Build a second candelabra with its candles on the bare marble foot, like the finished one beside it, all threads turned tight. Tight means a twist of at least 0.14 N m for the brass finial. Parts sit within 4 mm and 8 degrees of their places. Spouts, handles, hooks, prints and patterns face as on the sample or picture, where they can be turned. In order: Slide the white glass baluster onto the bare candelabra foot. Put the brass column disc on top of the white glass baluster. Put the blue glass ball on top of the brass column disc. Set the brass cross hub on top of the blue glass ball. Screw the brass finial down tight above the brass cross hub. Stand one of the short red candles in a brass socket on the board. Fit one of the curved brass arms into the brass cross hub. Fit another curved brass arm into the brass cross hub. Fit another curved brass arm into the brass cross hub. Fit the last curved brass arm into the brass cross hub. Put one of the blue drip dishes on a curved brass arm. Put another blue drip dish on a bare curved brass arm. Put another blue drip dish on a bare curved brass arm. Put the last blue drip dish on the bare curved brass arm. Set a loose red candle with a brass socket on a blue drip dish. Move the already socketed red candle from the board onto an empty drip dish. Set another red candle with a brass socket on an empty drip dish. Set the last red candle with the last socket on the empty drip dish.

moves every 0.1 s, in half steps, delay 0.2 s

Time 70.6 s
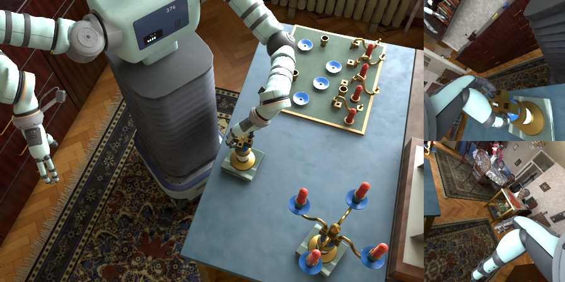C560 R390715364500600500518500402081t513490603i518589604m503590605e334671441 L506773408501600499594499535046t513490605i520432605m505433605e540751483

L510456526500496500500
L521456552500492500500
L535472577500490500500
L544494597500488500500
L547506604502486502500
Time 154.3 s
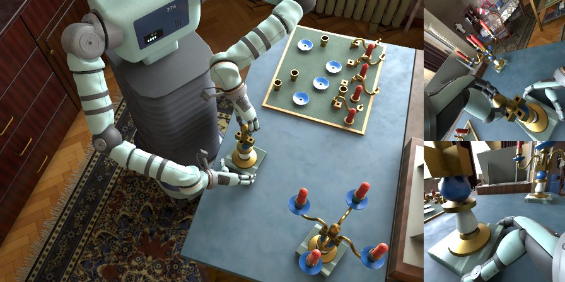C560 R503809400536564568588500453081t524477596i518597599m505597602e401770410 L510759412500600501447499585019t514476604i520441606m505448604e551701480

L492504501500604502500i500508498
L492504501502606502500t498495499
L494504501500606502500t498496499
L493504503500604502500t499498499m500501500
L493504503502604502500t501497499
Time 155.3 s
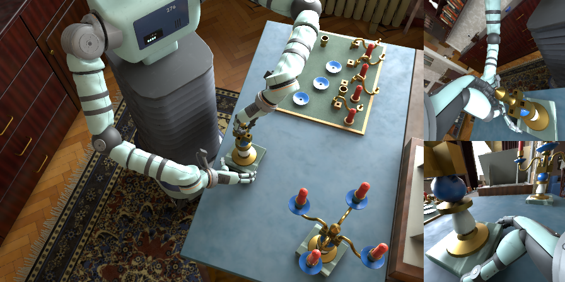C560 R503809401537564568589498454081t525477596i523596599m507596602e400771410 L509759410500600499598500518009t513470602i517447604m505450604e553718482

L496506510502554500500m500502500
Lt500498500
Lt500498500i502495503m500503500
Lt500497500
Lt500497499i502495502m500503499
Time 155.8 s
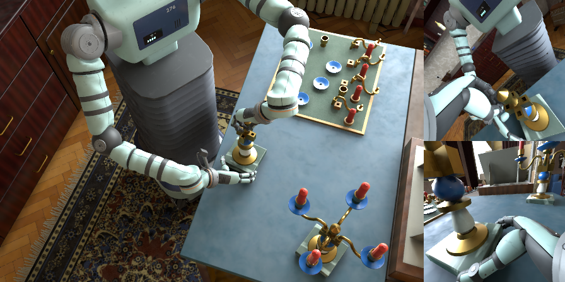C560 R504809401536564568589499454081t530477595i523596600m507595602e401770410 L509759411500600499597500475001t513468603i518458601m505452604e545718473

Lt500496499i501496502m500502500
R502502500500500500500 L502502502500500500500t500501501i502494503m500500501
L502502502t500502501
Lt500501501
Rt490518508 Lt500499500i501496502m500501500
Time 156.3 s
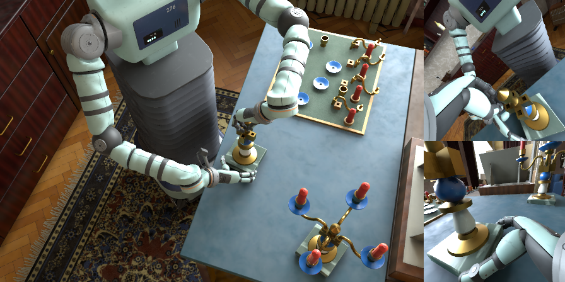C560 R504808402535564569589500455081t527477596i521596600m505596602e401770410 L509759410500600499597500475000t513468603i518458603m505454604e545718473

hold
Lt500498499i501497501m500502499
Lt501494498i501499501m500503499
Lt501494498m500503499
Lt500499499i501495501m500498500
Lt500511501i502485502m501487502
Lt500520502i503477502m501479502
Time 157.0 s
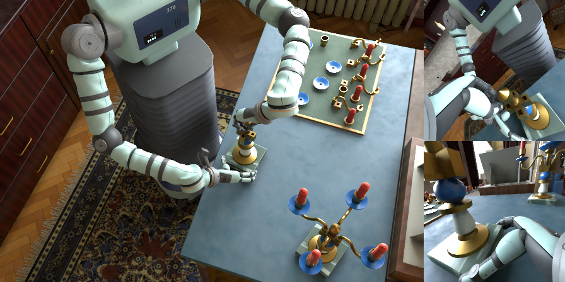C560 R504808402535564569589500455081t526476596i520596600m504595602e401770410 L509759410500600498597500475000t513466603i519458603m505456603e545718473

Lt500520501i502478502m500480501
Lt500514501i502475502
Rt489523507i498484504m499490502 Li501478501
Li502480500
Rt490524507i497484504m499486502 Li503482500
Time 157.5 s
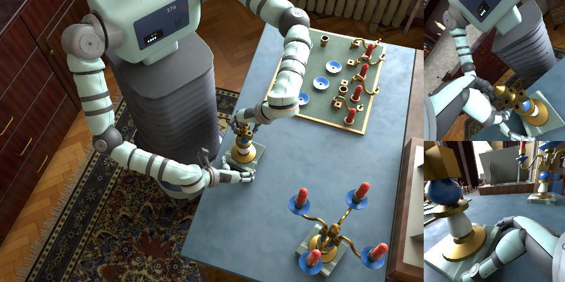C560 R504808402535564569589500454081t525479598i520588603m504589604e401770410 L509759410500600498597500475038t513487605i518439604m505434605e545718473

Rt489527505i498482502m500487500 Li502497500
Rt489527504i499482502 Li500507501
R496508501 Li500510501
Rt488521503i500486500m501492500
Rt488524501i500481497m501487498 Li500504500
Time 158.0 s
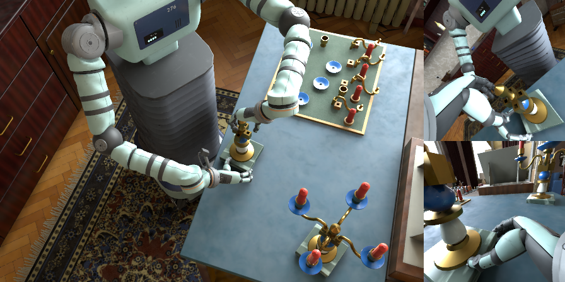C560 R504808401535563569589501454062t527501604i517575607m503575605e401770409 L509759411500600499597500475045t513488605i520430605m505433605e545718473

Rt488523501
Li499504500
Rt487520498i500484497m500491499
Li499505500
hold
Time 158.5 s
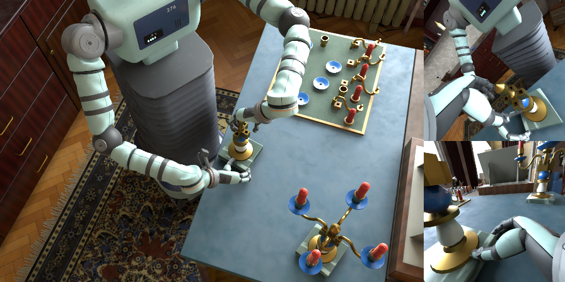C560 R504808401535563569589501454044t529511606i517567605m503567605e401770409 L509759411500600499597500475043t513488605i520432606m505433605e545718473

Rt487517496i500485497m501491498
R497508504t488524492i500475494m501481497 Li500502499
hold
Rt488517494i500479494 Li501499500
Rt489512496i499484495m500490498 Li501497500
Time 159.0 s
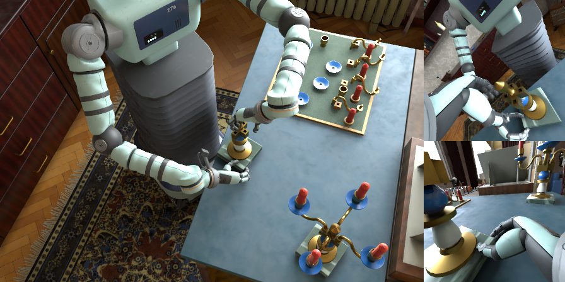C560 R504808401535563569589500454009t527530601i517552604m504552603e401770409 L509759411500600499597500475041t513488605i519436605m505433605e545718473

Ri499485495m500492498
Rm500493498 L499500504
Rt491507499i500486495m500493498
Rt491507498i501486494m501493498
Rt491508498i501485494m501492498
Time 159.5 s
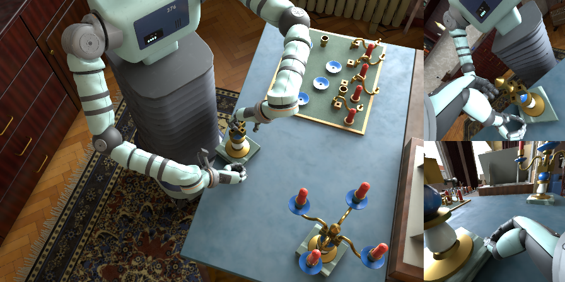C560 R504808401536563568589499454000t525539598i516545603m503544603e401770410 L509759411500600499597500475043t513488605i520433605m505433605e546718473

R496500501t492504500i500489496m501496499 L498496502
R494482497t493489507i498505503m499513504 L498478502
R490460496502502498500t490465508i501530505m499534505 L500458502500496500500
R486438500509506495500t491457505i501538503m499544502 L498444502500490500500
R481430507516510491500t493464500i500536498 L496446499500482500500
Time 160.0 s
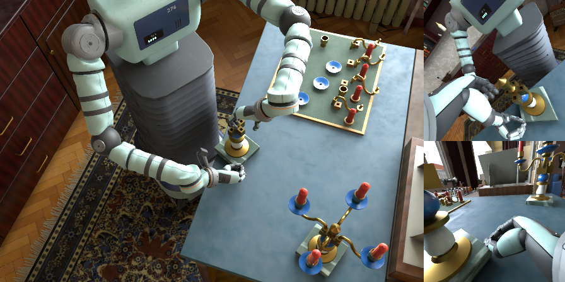C560 R503803400536563569589499454010t520529604i518550607m504553607e399769408 L509754411500600499597500476043t513488605i520433605m505433605e546715473

R479432517525512486500t496479497m500518497 L494466497500470500500
R477438524529514483500 L494486497500464500500
R477440528530516479500 L494494497500464500500
R475440526530518479500 L496496497500468500500
R477442526528516479500 L496498499502476500500
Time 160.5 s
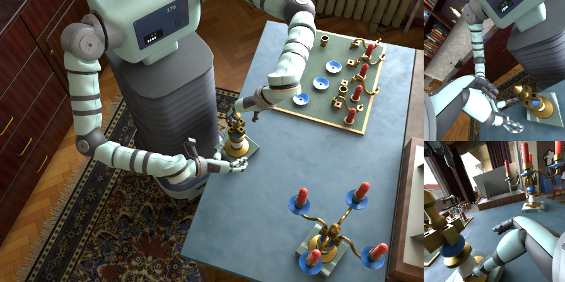C560 R498784405552541574582499443079t513493604i518583606m503586605e386770409 L508745410500600499600500503043t513488605i520433605m505433605e550711477

R479450525526514480500 L496498499500486500500
R485462518519510485500 L498500500500494500500
R490476510512506490500
R495490505
hold
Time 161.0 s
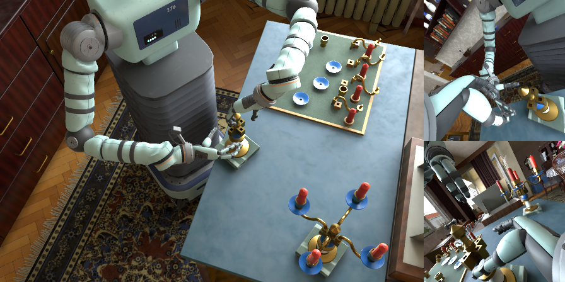C560 R494771410565518573575500433080t513492604i518583606m503586605e378773415 L507745409500600500599500515043t513488605i520433605m505433605e551710479

hold
hold
hold
R505510515500506500500 L499502504500460500500
R513514531500512500500 L499502504500422500500e534476549
R523514541500512500500 L501502506498410500500
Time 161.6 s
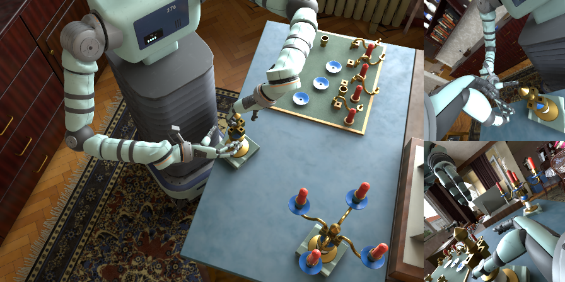C560 R494772411567517572573500432080t513492604i518583606m503586605e377774416 L507745409500600501596499527043t513488605i520433605m505433605e553710481

R531514544500508500500 L501500504498408502500
R528510535 L500500502498410502500
R519508522 L498502502500416502500
R508506510 L496500499500448502500
L498500500498482500500
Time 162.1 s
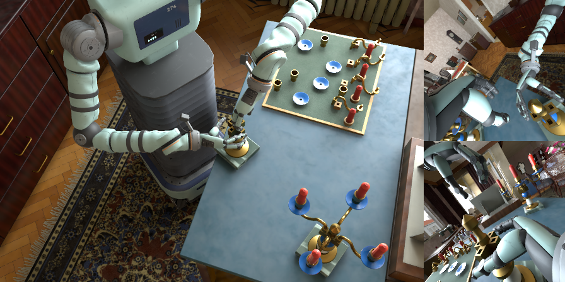C560 R501774420571517568569500428080t513492604i518583606m503586605e382778421 L508745409500600500544500590043t513488605i520433605m505433605e558697491

hold
L500502502500500500500
Rt500504500i500502499m500497500
Rt500506500i500500499m500495500
Rt500506500i500500499m500495500
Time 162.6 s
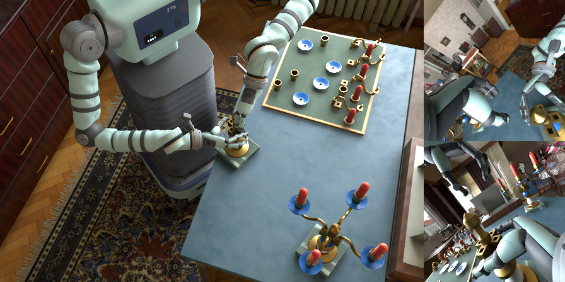C560 R501774420571517568569500428079t513493604i518583606m503586605e382779422 L508745409500600499536501593043t513488605i520433605m505433605e557696492

Rt500505500i500501499m500495500
Rt500506500i500507498m500495500
Rt500506500i500507498m500495500
Rt500506500m500495500
Rt500506500m500495500
Rt500502500m500495500
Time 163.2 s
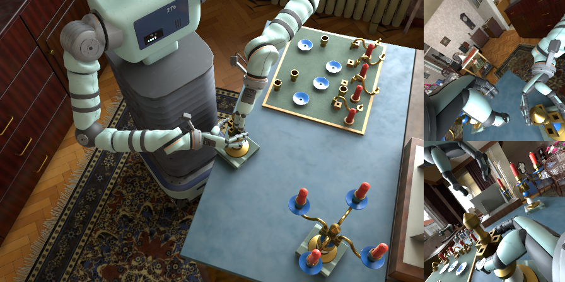C560 R501774420571517568569500428065t513503604i518585606m503577605e382779422 L507745409500600500536501593043t513488605i520433605m505433605e557696492

Rt500507500i500498501m500498500
Rt501521498i500488502m500494499
Rt502534494i499479503m500489499
Rt503536492i499479502m500487498
Rt503535491i499481500m500482497 L500502502
Ri500481500
hold
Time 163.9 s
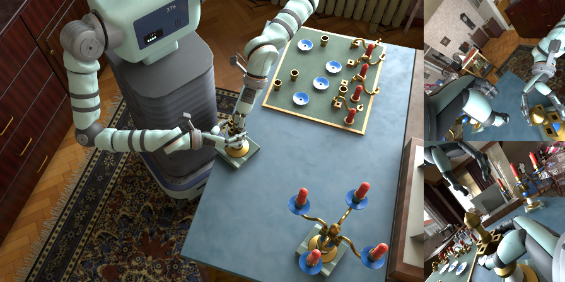C560 R501774420571517568569500428055t513508605i517576607m503576605e382778422 L507745409500600500536501593043t513488605i520433605m505433605e557696491

Rt503536490i500484500
R500496502
R500492500
R500488500
R500484502
hold
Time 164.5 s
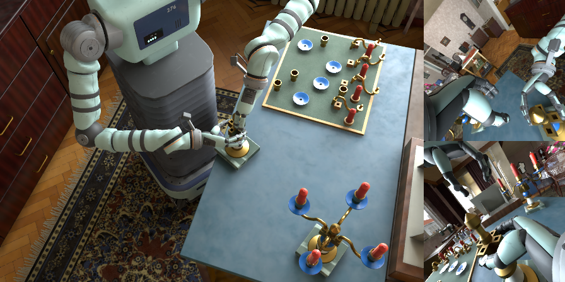C560 R501774420571517568569501428055t510509604i516576607m502576605e383779422 L508745409500600500536501593043t513488605i520433605m505433605e557696492

Rt506536490i501482500m502485498
hold
hold
hold
R501488494502496500500 L497502504500492500500
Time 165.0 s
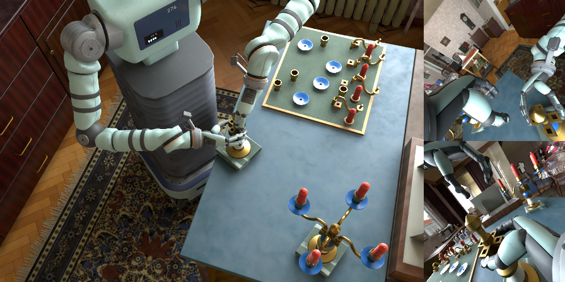C560 R502773420571517568569501428055t507509604i515576607m502577605e383779422 L508745409500600500536501593043t513488605i520433605m505433605e558696492

R505482485504490503500 L497502504500484500500
R510486475502482502500 L497500504500482500500
R511494470500478502500 L497500504500482500500
R512494466498478500500 L497502504500482500500
R512488468498478498500 L497502504500482500500
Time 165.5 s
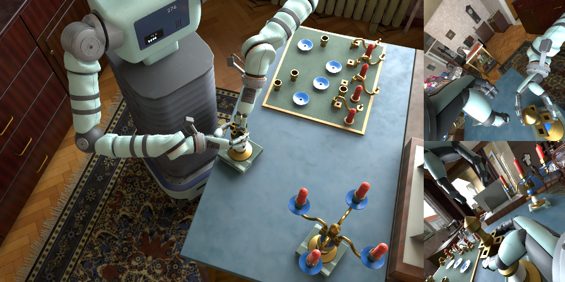C560 R504771415562517577577505437055t505509604i515576607m502577605e386772412 L508745409499600500524500597043t513488605i520433605m505433605e557694491

R511490470500478498500 L497500504500482500500
R510496475500480498500 L497500504500482500500
R506502487498488498500 L497500504500482498500
R501506496 L497500506498482498500
R498510502 L495500505498482500500
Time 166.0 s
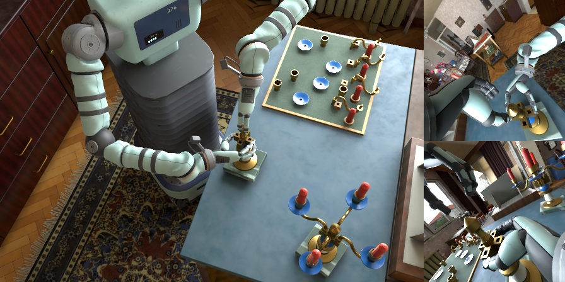C560 R507771408547517587588503452055t504510604i515576607m502578605e397769408 L508745409499600500507500600043t513488605i520433605m505433605e555691490

R495512505498500498500 L497500506500482500500
R495514503497500495500t507535491 L497500504500482500500
R498514502497500495500 L498502502500484500500
R500512502t502535491 L500502502500490500500
R500510502
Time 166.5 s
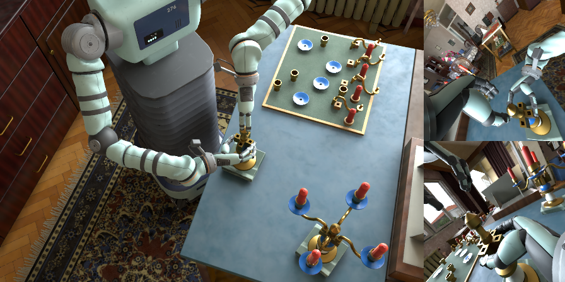C560 R506774408547517587588500452055t511510604i517577607m503577605e398771410 L507745409499600500490500599043t513488605i520433605m505433605e554689488

R500510502498502500500t499535490i500481500 L500502500
hold
Rt497535490
L502504502
L502520502
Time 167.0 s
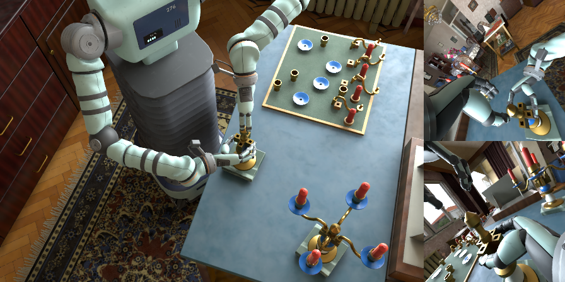C560 R506774408548517586588500452055t512509604i517577607m503577605e398771411 L507745409499600500488500599043t513488605i520433605m505433605e553689488

Rt496535490m501484498 L502536502
L500552500500500498500e500520490
Rt495535490i500481500 L500558500e498522487
L500548502
L500532502
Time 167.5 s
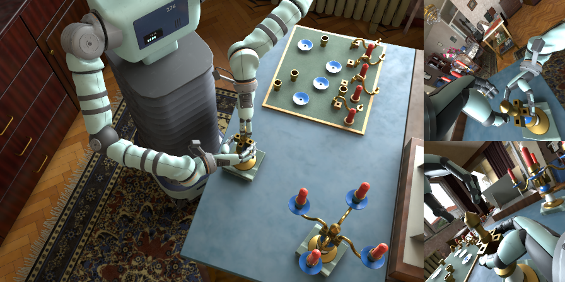C560 R506774408548517586587500452055t512509604i518577607m504577605e398771411 L508755409500600500488500599043t513488605i520433605m505433605e554694486

Rt493535489 L500516502500500500500
hold
hold
hold
hold
Rt492535489i500482500m501484498
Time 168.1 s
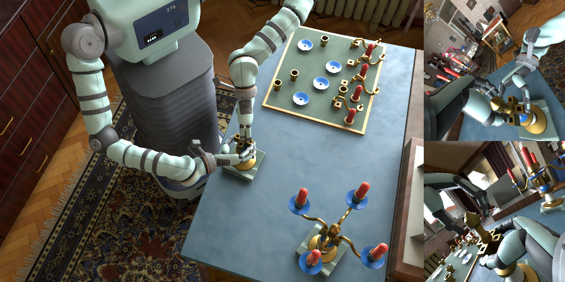C560 R507774408548517586587500451055t511509604i518577607m504577605e398771410 L508759409500600500488500599043t513488605i520433605m505433605e554697485

L502502500
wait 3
Lt500495499i500505500m500505500
Rt491535489
Lt500495500
Lt500496500i500504500m500505500
Lt500497500i500504500
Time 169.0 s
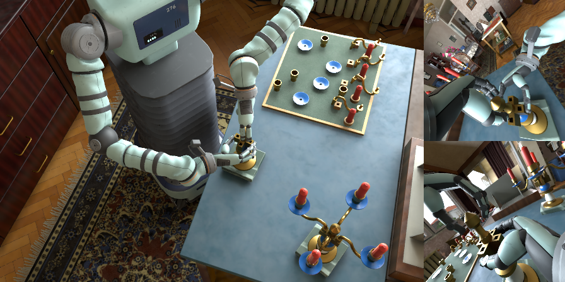C560 R507774408548517586587501452055t510509604i518577607m504577605e398771410 L508759409500600500488500599035t513484604i520437605m505437605e554697485

Lt500496500i500504500m500504500
Li500504500m500504500
Lt500497500i500504500m500504500
Lt500496500i500504500m500504500
Li500504500m500502500
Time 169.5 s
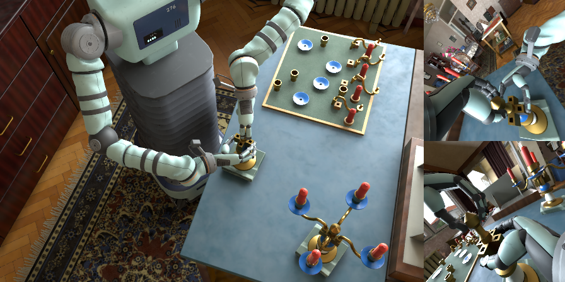C560 R507774408548517586587501452055t510509604i518577607m504577605e398771410 L508759409500600500488500599024t513480604i520443605m505443605e554697485

Lt500491498i499503499m500504498
Lt501480493i498508497m500509496
Lt503472489i498513496m500513494
hold
R498510502 Lt503473489i498514495m499514494
Rt491535489i501482500m502484498
L500500500500514500500
L500500500500538500500
L500500502500554500500
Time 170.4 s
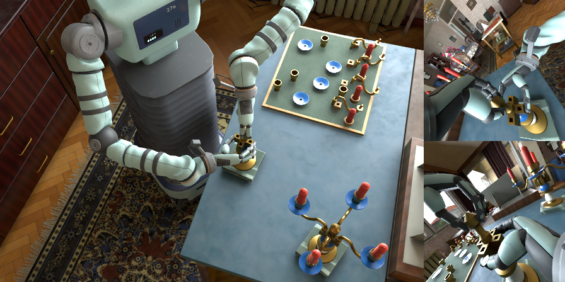C560 R507774408548517586587501452055t510509604i518577607m505577605e398771410 L508759409500600500490500599019t513477604i520446605m504445605e554697486

L500500502500560500500
L498500502500562502500t497473489m501511495
L498500502500562502500
L498498502498548500500
L495498503498524500500t491475489i498516495
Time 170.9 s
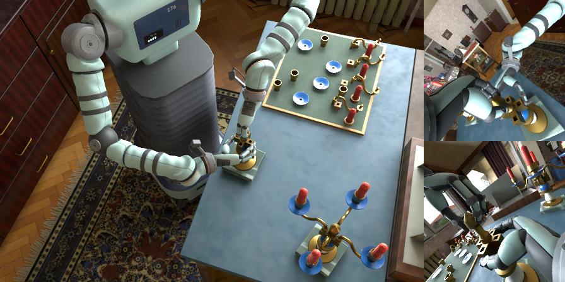C560 R507774408548517586587502451055t510509604i519576607m506576605e398771410 L508759409500600500540500592017t521476604i520444605m503448604e557701490

L495498503500508500500t489475489m501509496
Lt487475489
hold
hold
Lt486475489
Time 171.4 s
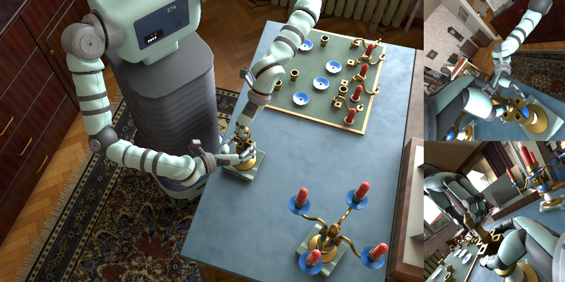C560 R507774408548517586587502451055t510509604i519576607m506576605e397771410 L508759409500600500554500584017t522475604i519444605m504448604e558703490

hold
Lt485475488
hold
Lt495486496i500509498m501506498
Lt500498500i500501500m500501500
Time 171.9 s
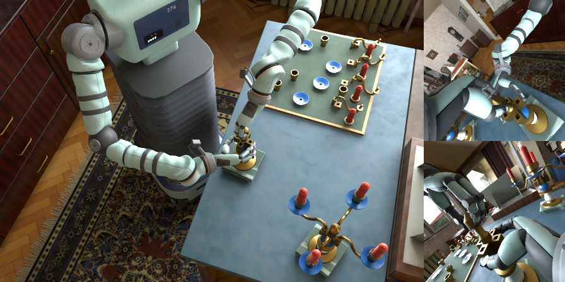C560 R507774408548517586587502451055t510509604i519576607m506576605e398771410 L508759409500600500554500584017t520475604i519444605m504448605e558703490

Lt501500500i500499500m500499500
L495500503t500501500i500498500m500498500
Lt499501500i500498500m500498500
Lt499502500i500497500m500498500
Lt496507500i500494500m500492500
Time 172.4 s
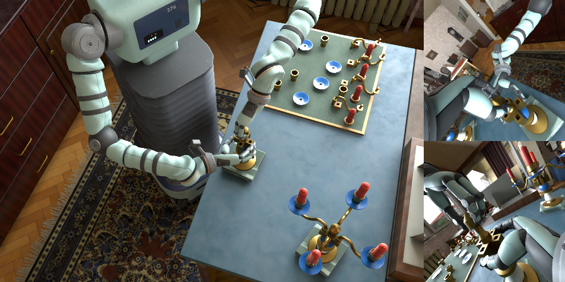C560 R507774408548517586587502451055t510509604i519576607m506577605e398771410 L508759409500600500554500584022t522478604i519442605m504445605e558703490

Lt494507500i500496500m501491500
Lt493505500i501498500
Lm501497500
Lt497500500m501500500
Lt498500500
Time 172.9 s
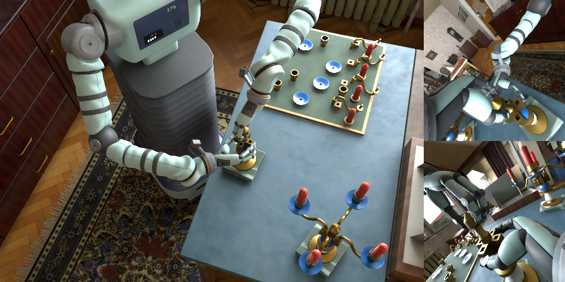C560 R507774408548517586587502451055t510509604i519576607m506577605e398771410 L508759409500600500555500584035t515484604i520437606m505436605e558703490

hold
hold
Ri501483500m501485498
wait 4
R499514504t495523496i500490501m501491500
Rt499504500i500498500m500498500
Rt499499500i500501500m500501500
R499510504t498499500i500501501m500501500
Rt498499500i499501501m500502500
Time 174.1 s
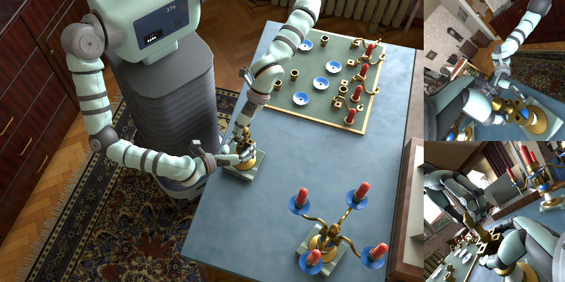C560 R506775408548517586587501452057t512508604i520578607m506578605e398771411 L508759409500600500555500584035t513484604i520437606m505437605e558703490

Rt499498499i499502500m500503500
Rt500492499i499508497m499507500
Rt501481498i498518492m498512499
Rt502486499i497521489m498509499
Rt502493500i498515491m498504500
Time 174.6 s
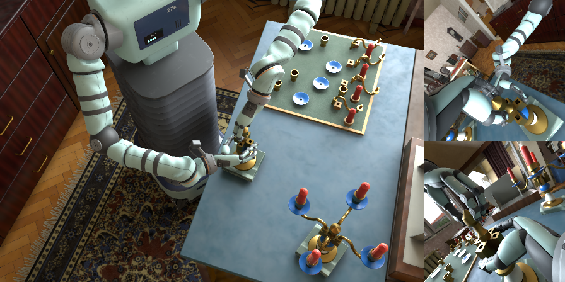C560 R507776408548517586587500451069t510502604i520584606m506583605e398772411 L508759409500600500555500584035t513484604i520437606m505437605e558703490

Ri499504497m499498500
Ri500496502
Ri500494503
Ri500494503
R495500495i500494503
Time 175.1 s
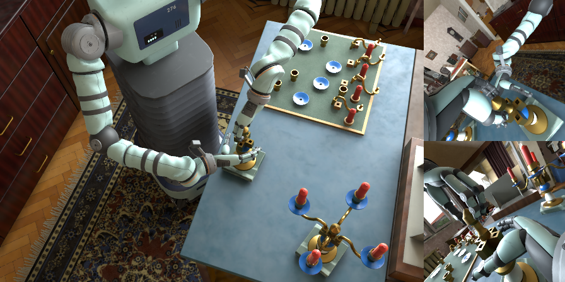C560 R507776408548517586587500451081t512491604i517597600m504588605e398772411 L508759409500600500555500584035t513484604i520437606m505437605e558703490

R489494482t500501500i500495502
R480488466i500495502
R469480446i500495502
R457468442498502502500
R443456455491506507500
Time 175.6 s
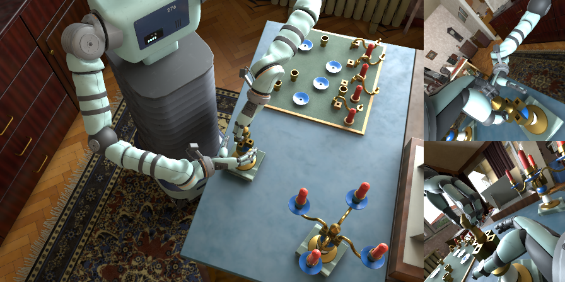C560 R503774402548517586587500451081t512492604i517589604m504587605e396769408 L508759409500600500555500584035t513484604i520437606m505437605e558703490

R432452472482512511500
R423462478477516514500
R416474481477518516500
R416480481477518516500
R416482481477518518500
